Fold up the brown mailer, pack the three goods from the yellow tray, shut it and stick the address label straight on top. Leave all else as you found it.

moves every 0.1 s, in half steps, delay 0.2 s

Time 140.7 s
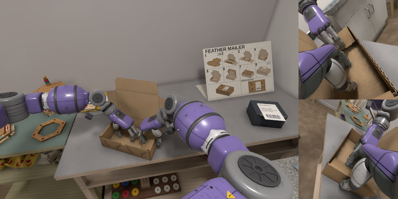C535 R493628358502600500407502536042t515519624i523575625m506577626r490540566e538571283 L464635372500600501405500532047t515484624i523422625m506422625r490460567e375573356

R501514502490500478500t500506499i500496499m500495499r500500499
R501514502491500479500i500495499r500500498 Lm499499501
R503516500493500482500t500505499i500495500m500495499 Li500503501
R503516500497500490500i500497500r500501498
R503516500t501505499i500498500m500498500 Lt500502501
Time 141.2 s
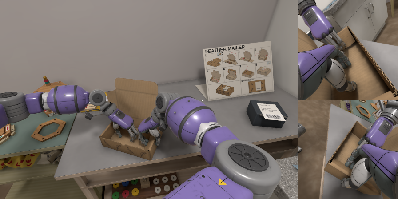C535 R494630358518598493408519535033t515525624i523572625m506574625r490540565e535568288 L464635372500600501405500532047t515484624i524422625m507422625r490460567e375573356

R503516500t501506499i500498500m500498500e498498504 Lt500501500
R501514502t501506499i500498500m500497500r500500499 Lt500499500
R500510503t500507499i500497500m500497499
R501510502t500509498i500496499m500497499r500500498
Rt501511498m500497499 Lm500499501
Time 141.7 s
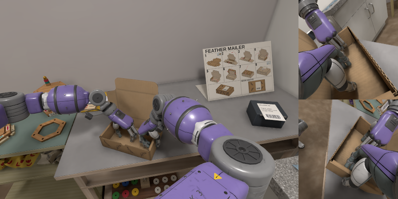C535 R494633357523597492410524535026t515528623i523568625m506570625r490541563e535568290 L464635372500600500405500532048t515485624i524422626m506422625r490460567e375573356

Rt501512497m500496499r500500498
Rt501513497i499496500r500501498
Rt501514497i499495500m500495499
Rt501515496i499494499m500494498
Rt501516495
R503510500t501518495i499493499m499493498 Li501503500
R506508501 Lt500499500
Rt502520494i499492498m500492498
Lm500499501
R506510501t502521493i499490497m500490496r500500499
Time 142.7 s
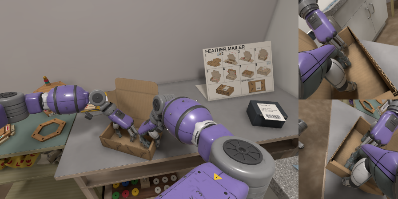C535 R494633357522597492409524535024t515528624i523567625m506569624r490542559e535568289 L464635372500600501405500532047t515484624i524422626m506422625r490460567e375573356

R504508499498500501500
Rt502524492i499489497m499489496r500500499
hold
R506508501500500503500t502525491i499488497m499488496r500501499
Rt503526490 Li500504500
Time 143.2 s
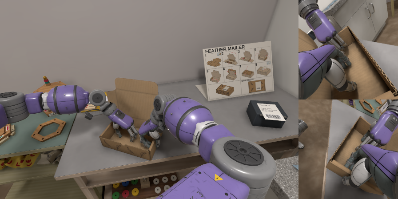C535 R495633357522597492409523535022t515530623i523566624m506568624r490542559e535568289 L464635372500600501405500532047t515484624i524422625m506422625r490460567e375573356

Ri498487496m500487495r500500499 Lt499498500
R501508502t503527489i498486496m500486495r500500499
Rt503528489i498486496
Rt503528488m499488495
Rt503528488i498488496r500500499
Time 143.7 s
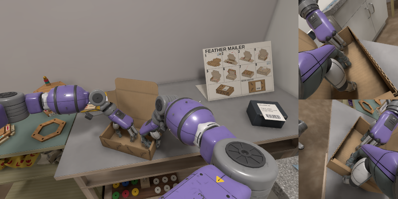C535 R496633357521597492409522535015t515533623i523563624m506564624r490543557e535568288 L464635372500600501405500532047t515484625i524422625m506422625r490460567e375573356

Rt503528488
hold
Li500503500
Rm500493497 Lt500499499
Ri499491497
